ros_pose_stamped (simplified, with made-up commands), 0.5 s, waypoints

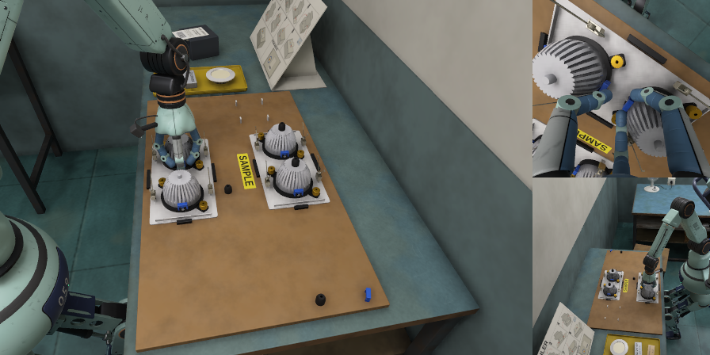R 300 217 47, 0 -18 -98, -1 98 -18, 32, tips 0 -23 146, 21 12 147, -21 12 147. Base. Camera 332 -469 637, 18 70 -69, 98 -21 4
pose: {position: {x: 0.2998, y: 0.2173, z: 0.0469}, orientation: {x: 0.003, y: -0.996, z: 0.088, w: 0.000}}
gripper: {position: 0.0316}
thumb: {thumb_x: 0.0000, thumb_y: -0.0234, thumb_z: 0.1461}
index: {index_x: 0.0208, index_y: 0.0118, index_z: 0.1469}
middle: {middle_x: -0.0209, middle_y: 0.0122, middle_z: 0.1469}
base: {forward: 0.0000, left: 0.0000, turn_left: 0.000}

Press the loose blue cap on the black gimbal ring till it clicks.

pose: {position: {x: 0.2998, y: 0.2171, z: 0.0619}, orientation: {x: 0.003, y: -0.996, z: 0.088, w: 0.000}}
gripper: {position: 0.0329}
thumb: {thumb_x: 0.0000, thumb_y: -0.0240, thumb_z: 0.1470}
index: {index_x: 0.0211, index_y: 0.0119, index_z: 0.1470}
middle: {middle_x: -0.0206, middle_y: 0.0125, middle_z: 0.1471}
